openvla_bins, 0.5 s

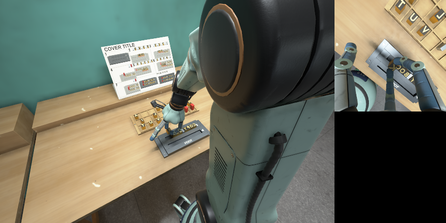R 2 84 632, -22 70 68, 75 -32 58, 67, tips 0 -87 145, 16 8 147, -18 9 148. Base. Camera 577, 0 -72 -69

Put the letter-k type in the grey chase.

131 136 132 130 128 129 95 128 128 128 128 128 128 128 128 128 128 128 128
